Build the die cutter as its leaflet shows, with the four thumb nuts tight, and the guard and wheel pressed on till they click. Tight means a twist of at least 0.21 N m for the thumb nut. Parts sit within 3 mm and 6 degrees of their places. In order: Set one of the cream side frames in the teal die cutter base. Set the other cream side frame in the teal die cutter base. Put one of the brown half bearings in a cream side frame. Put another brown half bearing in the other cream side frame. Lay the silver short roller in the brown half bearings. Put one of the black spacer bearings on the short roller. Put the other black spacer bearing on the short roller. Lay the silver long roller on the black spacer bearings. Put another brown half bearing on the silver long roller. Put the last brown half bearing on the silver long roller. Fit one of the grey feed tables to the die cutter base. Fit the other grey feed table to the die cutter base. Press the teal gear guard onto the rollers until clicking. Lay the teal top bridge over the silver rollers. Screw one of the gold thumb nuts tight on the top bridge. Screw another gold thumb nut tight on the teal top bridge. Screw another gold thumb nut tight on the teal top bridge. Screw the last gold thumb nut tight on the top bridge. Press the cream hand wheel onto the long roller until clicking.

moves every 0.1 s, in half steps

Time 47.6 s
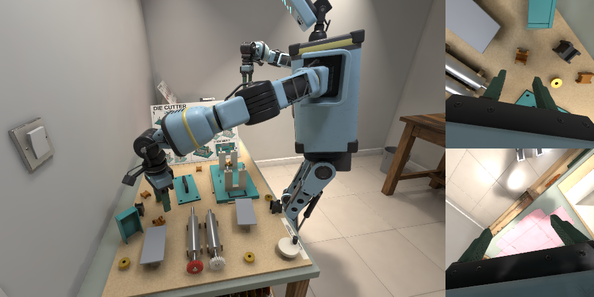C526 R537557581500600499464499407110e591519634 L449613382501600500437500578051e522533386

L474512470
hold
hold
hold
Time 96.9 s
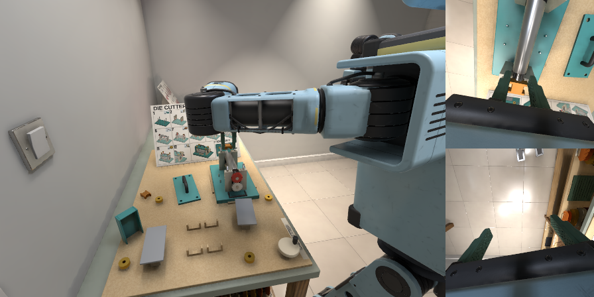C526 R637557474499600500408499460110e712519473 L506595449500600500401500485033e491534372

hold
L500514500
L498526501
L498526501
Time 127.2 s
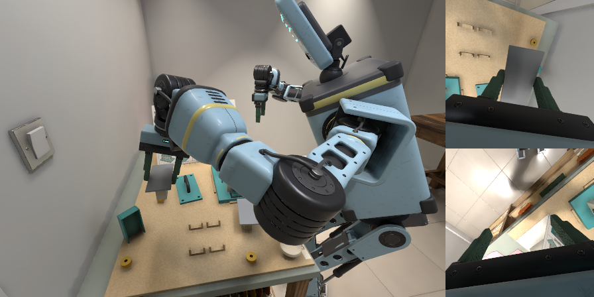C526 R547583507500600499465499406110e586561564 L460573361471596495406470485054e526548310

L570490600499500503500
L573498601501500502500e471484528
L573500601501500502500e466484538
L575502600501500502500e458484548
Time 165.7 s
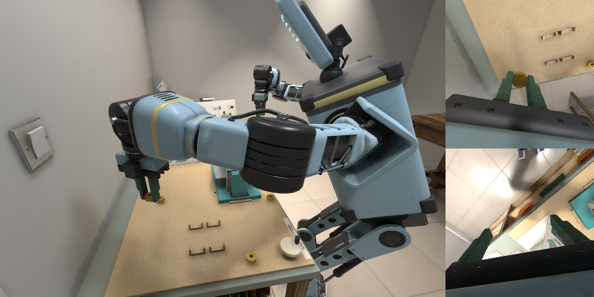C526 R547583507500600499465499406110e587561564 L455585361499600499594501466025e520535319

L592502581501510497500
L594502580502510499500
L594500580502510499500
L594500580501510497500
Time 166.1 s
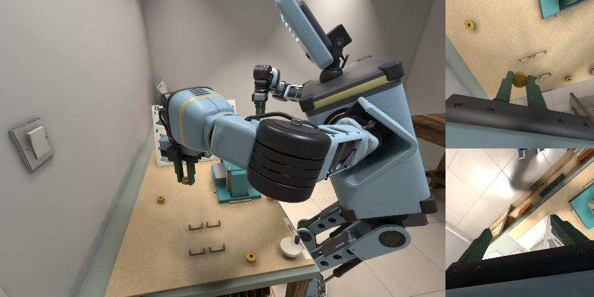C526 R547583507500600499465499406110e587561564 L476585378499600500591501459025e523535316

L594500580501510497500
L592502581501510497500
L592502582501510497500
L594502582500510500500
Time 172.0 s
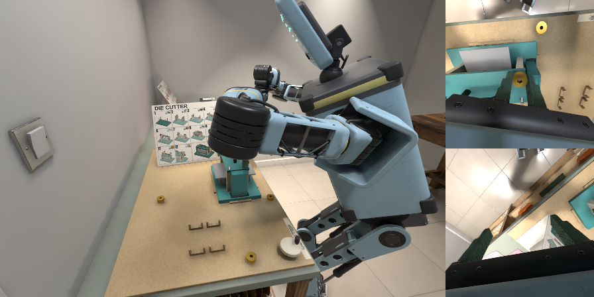C526 R547583507500600499465499406110e587561564 L520597416499600500475500403025e508533340

L500502500498608501500e496510501
L500502500498610501500
L500502500498608501500
L500502500498608501500e497508503
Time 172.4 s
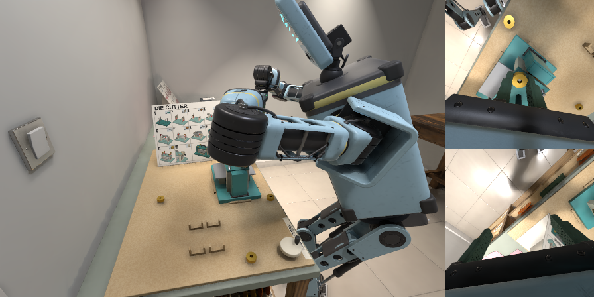C526 R547583507500600499465499406110e587561564 L520597416500600500417500445025e507536340

L500502500498608501500
L500502500498610501500
L500502500498610501500e497506505
L500502500498610501500
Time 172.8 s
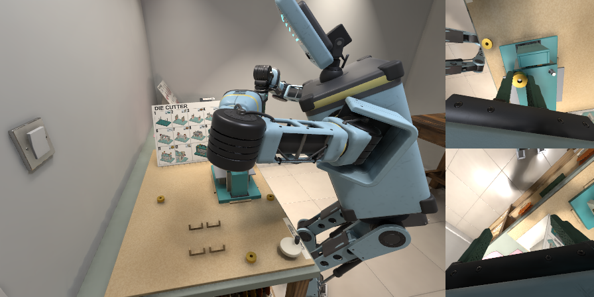C526 R547583507500600499465499406110e587561564 L520597416500600500406500534025e506537340

L500502500499610503500
L500502500500610500500
L500502500500610500500e499510503
L500502500498608501500
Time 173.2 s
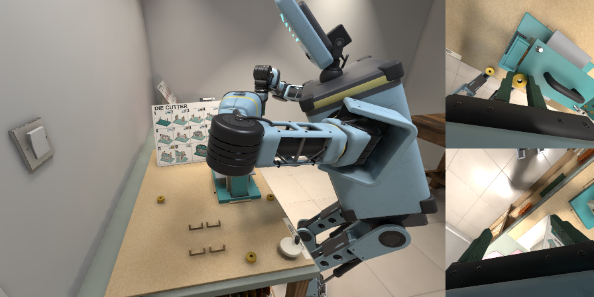C526 R547583507500600499465499406110e587561564 L520597416500600500453500588025e506540340

L500502500498608501500e498506501
L500502500500610500500
L499502498498610501500
L499502498498608501500e498508501
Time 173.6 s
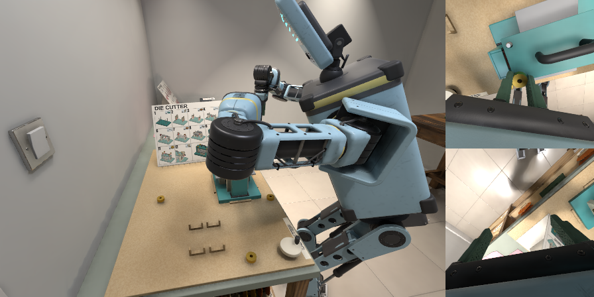C526 R547583507500600499465499406110e587561564 L520597416499600500544500590025e505542340

L499502498498608501500
L499502498498608501500e499506503
L499502498498610501500
L499502498498602501500
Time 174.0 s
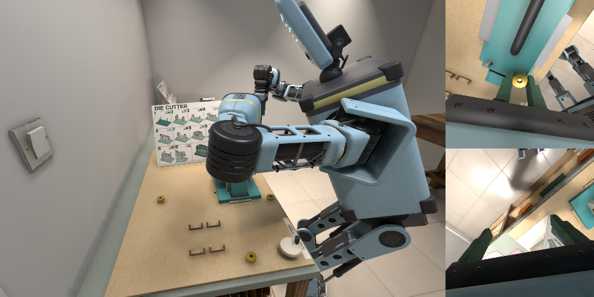C526 R547583507500600499465499406110e587561564 L520597416500600500596500528025e505544340

L499502498498564501500
hold
hold
hold
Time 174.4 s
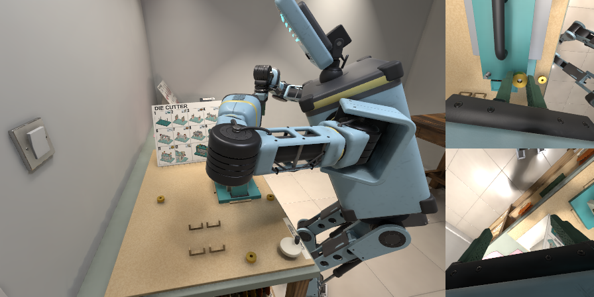C526 R547583507500600499465499406110e587561564 L520597416500600500600500500025e505545340

L499502498498450501514e501488502
L499502498498400501510
L500500500500384500500
L500500500501384502500e501486497
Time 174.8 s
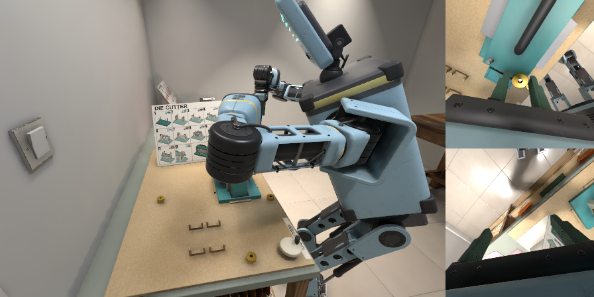C526 R547583507500600499465499406110e587561564 L520597416500600500583500556035e505544340

L500498500501384502500
L500498500500384500500
L500500500500382500500e500490500
L500500500500384500500
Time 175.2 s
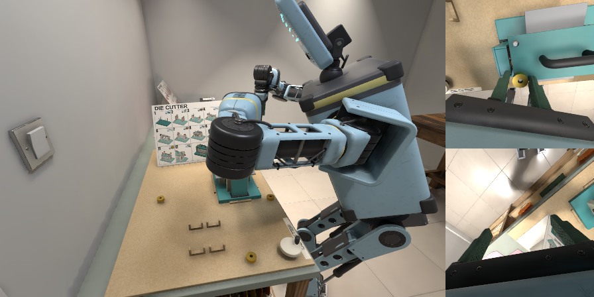C526 R547583507500600499465499406110e587561564 L520597416499600499508501600035e505541340

L500500500502384499500e504488499
L500500500502384499500
L500500500501382502500e503484503
L500502500500384500500
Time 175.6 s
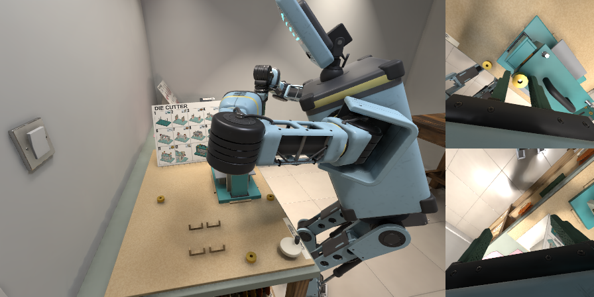C526 R547583507500600499465499406110e587561564 L520597416499600500436500577035e506538340

L501498502502384499500
L500498500502382499500e504486501
L502500499500384500500
L500500500500384500500
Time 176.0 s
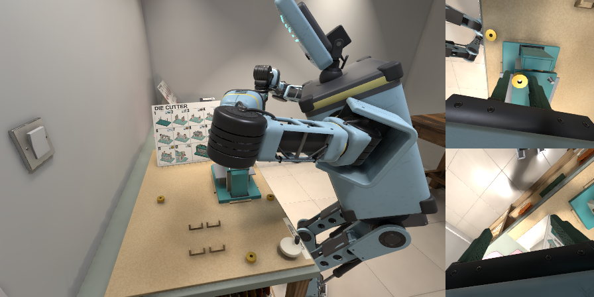C526 R547583507500600499465499406110e586561564 L520597416499600499401499487035e507536340

L500500500502384499500e504486501
L500500500502384499500
L500500500500384500500
L501500502500384500500e503484501
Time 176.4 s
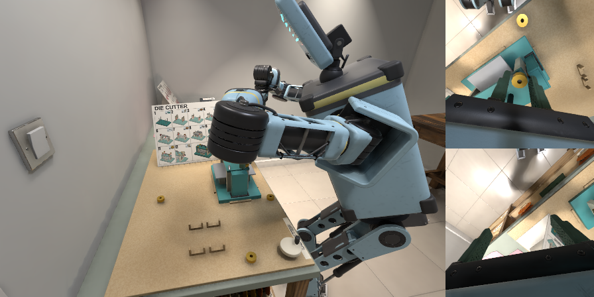C526 R547583507500600499465499406110e587561564 L520597416499600499448499414035e507534340

L501500502502384499500
L500500500502384499500
L499500498500382500500e504484501
L500500500500392500478
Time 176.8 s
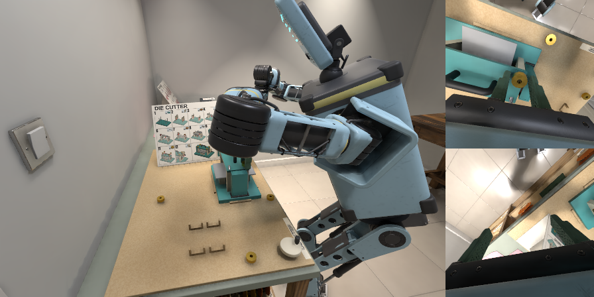C526 R547583507500600499465499406110e587561564 L520597416499600499535500406035e508530340

L501500502500434500500
hold
hold
L500500500500508500500
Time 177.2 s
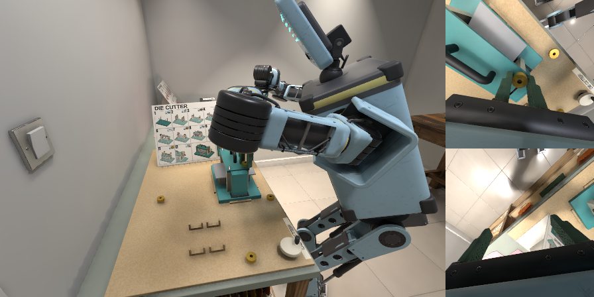C526 R547583507500600499465499406110e587561564 L520597416499600499560500420027e508530341

L500500500500550500500
L500500500500594500500e497512497
L500500500500612500500
L500500500500616500500e497512499
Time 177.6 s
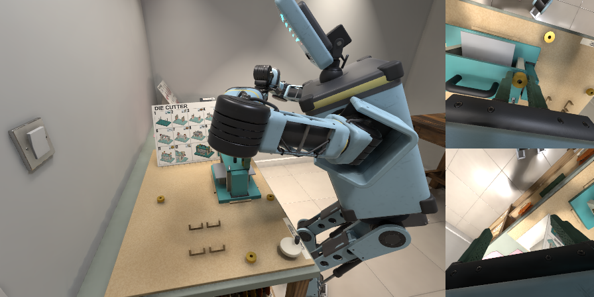C526 R547583507500600499465499406110e587561564 L520597416499600500505500400027e508532340

L500500500500616500500
L500500500498616501500e496512501
L500500500498616501500
L500500500498616501500e497506499
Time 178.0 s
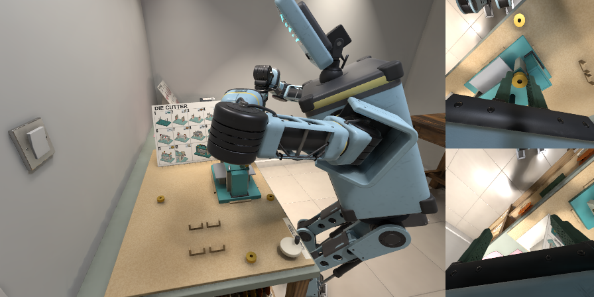C526 R547583507500600499465499406110e587561564 L520597416499600500433499425027e507535340

L500500500498616501500
L500500500498616501500
L501500502498618501500e496508501
L501500502500618500500
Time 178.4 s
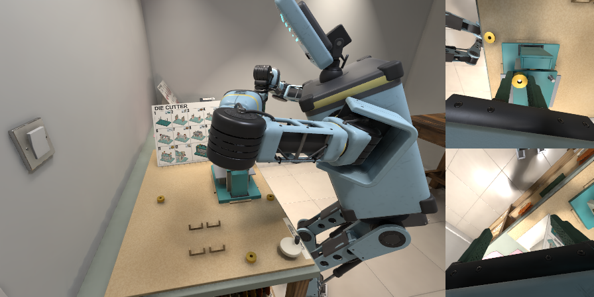C526 R546583507500600499465499406110e587561564 L520597416499600499401499516027e506537340

L501500502500616500500
L501500502500616500500e499508503
L503500501500618500500
L502500499498618501500
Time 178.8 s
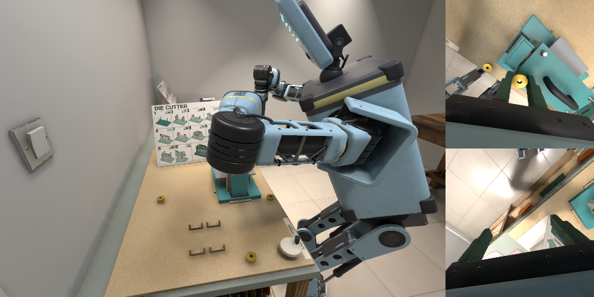C526 R547583507500600499465499406110e587561564 L520597416499600500441500581027e506539340

L502500499498616501500e498510501
L502500499498616501500
L502500499497616499500
L502500499497616499500e498504501
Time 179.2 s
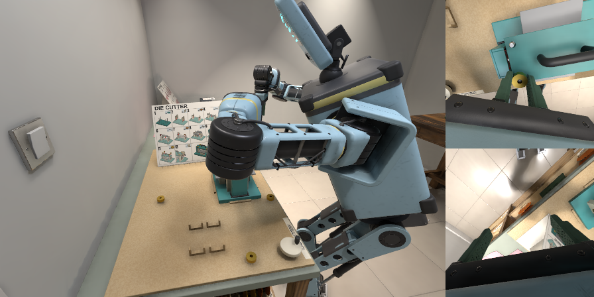C526 R547583507500600499465499406110e587561564 L520597416499600500537500593027e505542340

L502500499498618501500
L501500497498610501500
L501500497498568501500
hold
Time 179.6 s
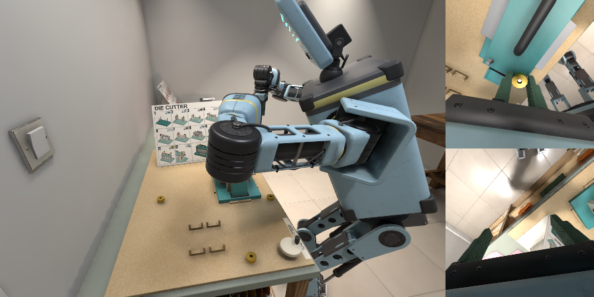C526 R547583507500600499465499406110e587561564 L520597417499600500590501544027e505544340

hold
hold
L501500497500450500514e501492497
L501500497500402500508
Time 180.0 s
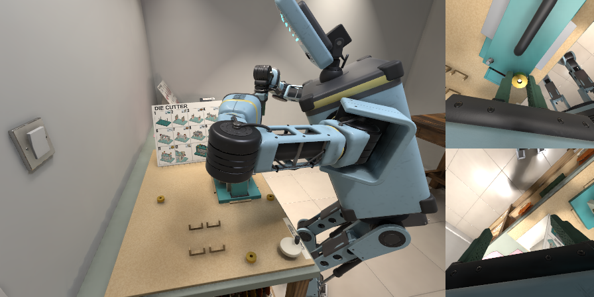C526 R547583507500600499465499406110e587561564 L520597416499600500583501556032e505543340

L500500500500384500500e501488502
L500500500500384500500
L500500500500386500500e500490500
L500500500500386500500
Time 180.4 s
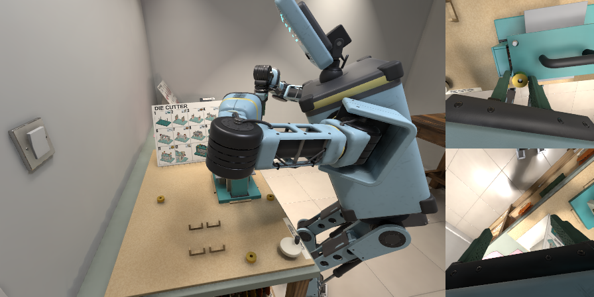C526 R547583507500600499465499406110e587561564 L520597416499600500509501600035e505541340

L500500500500386500500e503486501
L500500500502386499500
L500500500503384501500
L500500500500384500500e502488499
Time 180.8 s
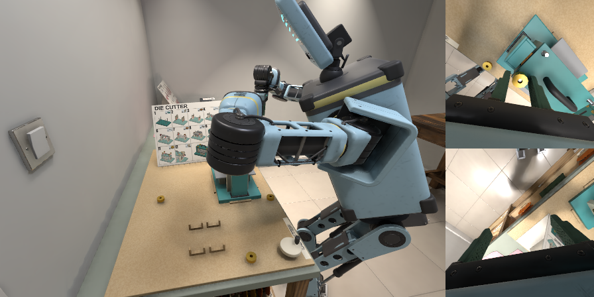C526 R547583507500600499465499406110e587561564 L520597416499600500429499571035e506539340

L500500500500384500500
L500500500500384500500e503484503
L500500500502386499500
L500498500502386499500
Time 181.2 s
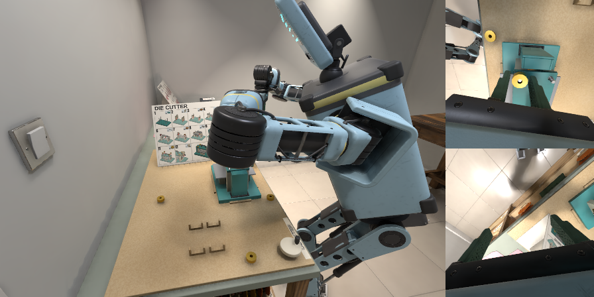C526 R547583507500600499465499406110e587561564 L520597416499600500401499490035e507536340

L500500500500386500500e502488499
L500500500500386500500
L501500502500384500500e502486499
L500500500502386499500
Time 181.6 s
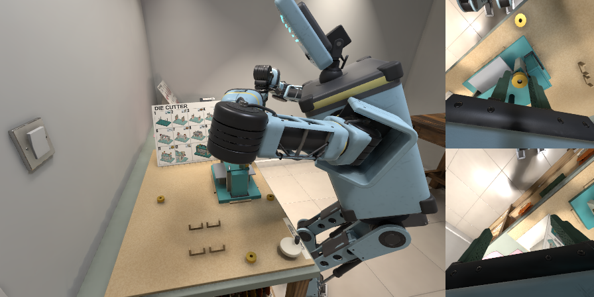C526 R547583507500600499465499406110e587561564 L520597416499600499445499417035e507534340

L500500500502386499500e505486503
L500500500500386500500
L500500500500384500500
L501500502502386499500e504486501
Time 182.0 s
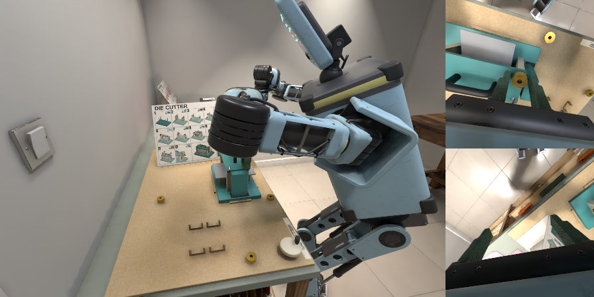C526 R547583507500600499465499406110e587561564 L520597416499600499518499402035e508531341

L500500500502386499500
L500500500500392500479
L500500500500434500500
L500500500500478500500
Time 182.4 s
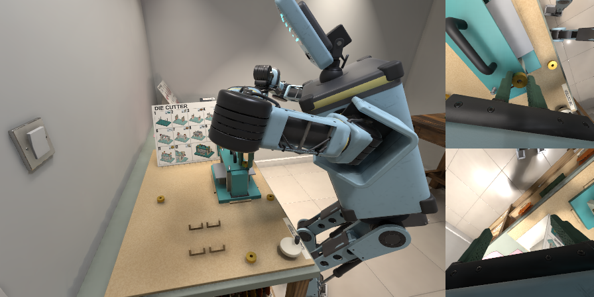C526 R547583507500600499465499406110e587561564 L520597416500600500585500447026e508529341

hold
L500500500501508502500e503492501
L500500500500550500500e500500500
L500500500498594501500
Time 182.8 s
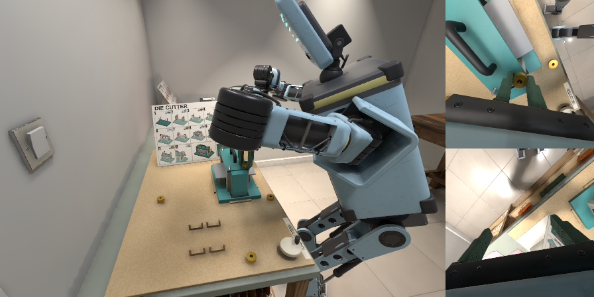C526 R547583507500600499465499406110e587561564 L520597416499600500576500435025e508529341

L500500500498612501500
L500500500500616500500e498512501
L500500500498616501500
L500500500498616501500
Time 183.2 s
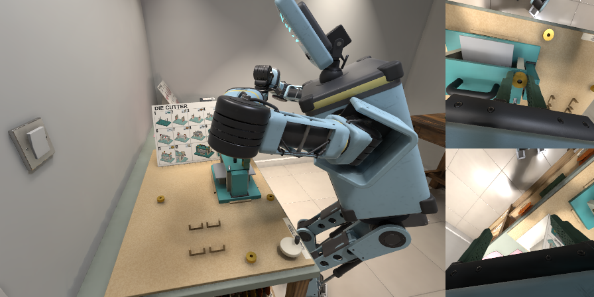C526 R547583507500600499465499406110e587561564 L520597416499600500499500400025e508532340

L500500500497616499500e496510501
L500500500498616501500
L500500500498616501500
L500500500498616501500e497510503
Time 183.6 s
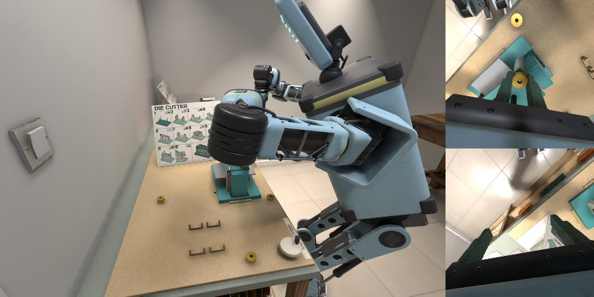C526 R547583507500600499465499406110e586561564 L520597416499600500421499438025e507536340

L500500500498616501500
L500500500498616501500e497508505
L500500500498618501500
L500500500498616501500e497510503
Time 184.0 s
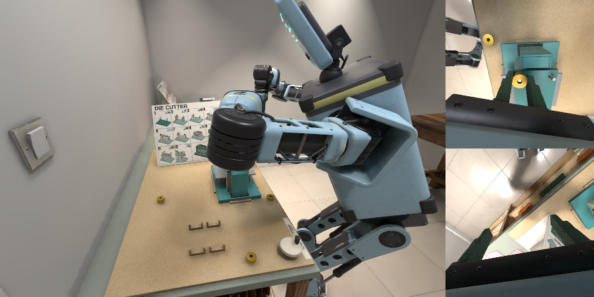C526 R547583507500600499465499406110e587561564 L520597416500600500403500522025e506538340

L500500500498618501500
L500500500498616501500e497506499
L502500499500616500500
L502500499498616501500
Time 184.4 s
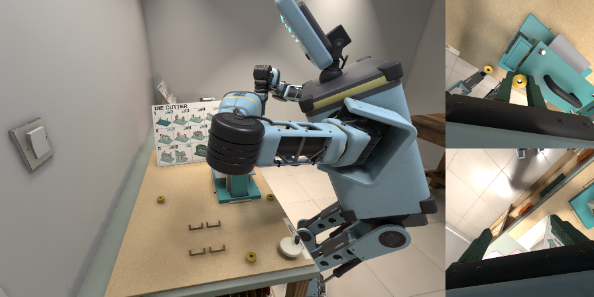C526 R547583507500600499465499406110e587561564 L520597416500600500456500590025e506540340

L502500499498618501500e497508505
L502500499498616501500
L502500499498616501500e498506501
L502500499498608501500
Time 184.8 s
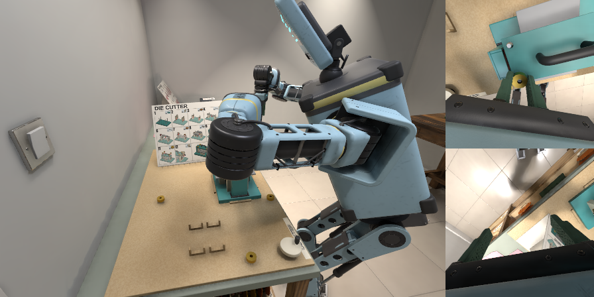C526 R546583507500600499465499406110e587561564 L520597416499600500543500590025e505542340

L501500497498568501500
hold
hold
hold
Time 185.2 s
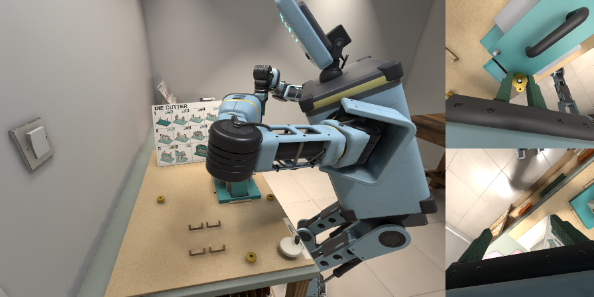C526 R547583507500600499465499406110e587561564 L520597417499600500568500573025e505543340

L501500497498450501514
L501500497500400500510e501486502
L500500500500384500500
L500500500500384500500
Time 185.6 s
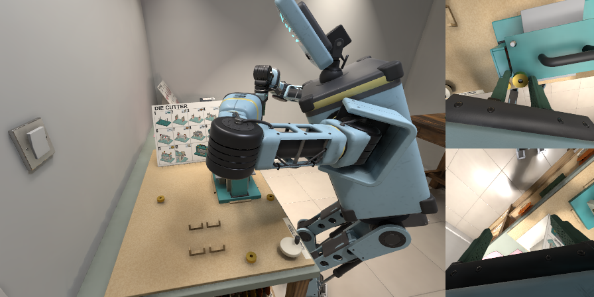C526 R547583507500600499465499406110e587561564 L520597416499600500515500599035e506541340

L500500500500384500500e503486501
L500500500500384500500
L500500500500382500500
L500500500502384499500e504488499
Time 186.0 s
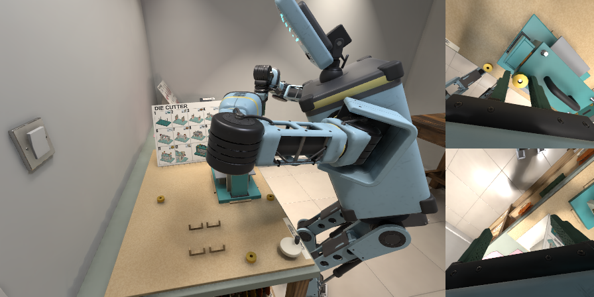C526 R547583507500600499465499406110e587561564 L520598416499600499433500574035e506540340

L500500500503384501500
L500500500500382500500
L500500500500382500500e502486499
L500498500500384500500
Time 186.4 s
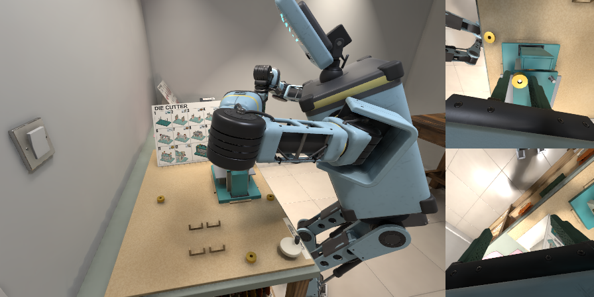C526 R547583507500600499465499406110e587561564 L520598416499600499400499504035e506537340

L501498502502386499500
L501500502502384499500e503488503
L500502500500384500500
L500500500500384500500
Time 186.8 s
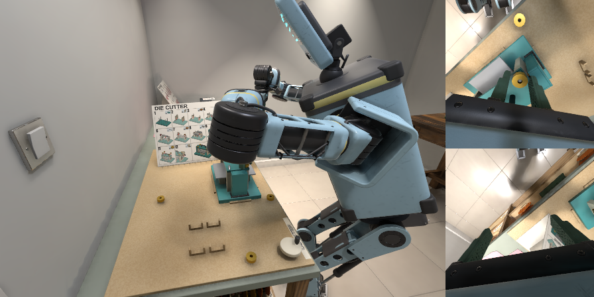C526 R547583507500600499465499406110e587561564 L520597416499600499442499418035e507534340

L500500500502384499500e505486496
L500500500503382501500
L500500500500384500500
L500500500500384500500e503486503
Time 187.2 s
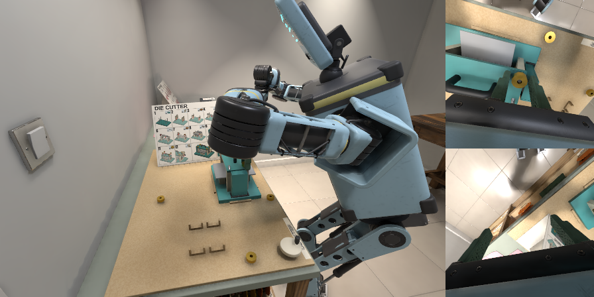C526 R547583507500600499465499406110e587561564 L520598416499600499528500404035e508532340

L500500500502384499500
L500498500502390499478e506484500
L500498500500432500500
hold
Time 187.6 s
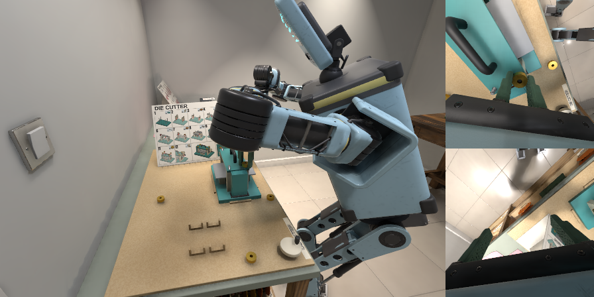C526 R547583507500600499465499406110e587561564 L520597416499600500585500447025e509529341

L500500500500498500500
L500500500500508500500
L500500500500550500500
L500500500500594500500
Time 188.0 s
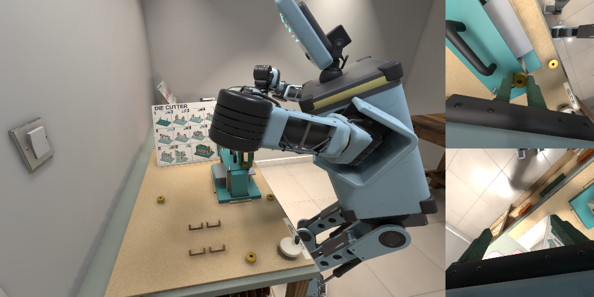C526 R547583507500600499465499406110e587561564 L520597416499600500576500435025e508530341

L500500500500612500500e497510499
L500500500498616501500
L500500500498616501500
L500500500500616500500e497512499
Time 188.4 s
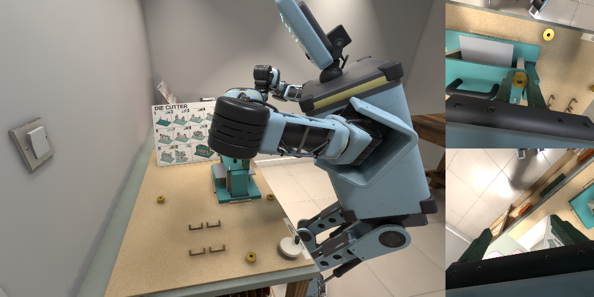C526 R547583507500600499465499406110e587561564 L520597416499600500499500400025e507533340

L500500500498618501500
L500500500498616501500
L500500500498616501500e497508499
L500500500498616501500
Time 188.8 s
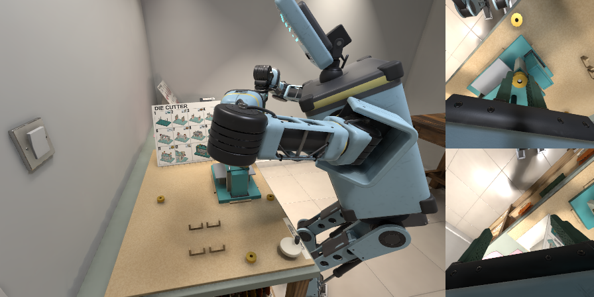C526 R547583507500600499465499406110e587561564 L520598416499600500421499438025e507535340

L500500500498616501500
L500500500498616501500e497510503
L500500500498616501500
L500500500498618501500e497510503
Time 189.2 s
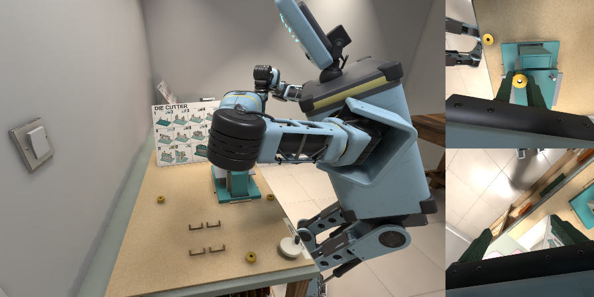C526 R547583507500600499465499406110e587561564 L520598416500600500403500523025e506538340

L500500500498616501500
L500500500498616501500e497508503
L500500500498616501500
L500500500498618501500e497506499
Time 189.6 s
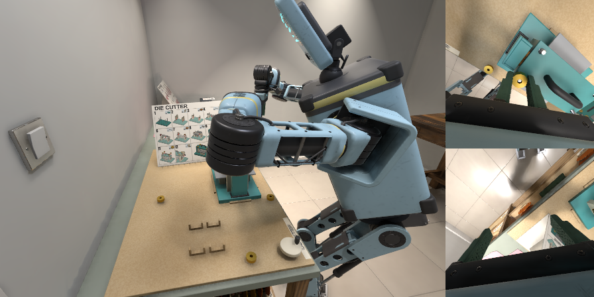C526 R547583507500600499465499406110e587561564 L520598416500600500456500590025e506540340

L502500499500616500500
L502500499498616501500
L502500499498618501500e497506499
L502500499498616501500
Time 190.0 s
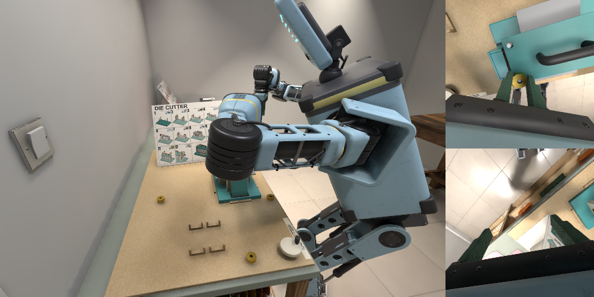C526 R546583507500600499465499406110e586561564 L520598416499600500543500590025e505542340

L500500500498616501500
L499500498498608501500e499508503
L501500497498566501500
L501500497498522501500
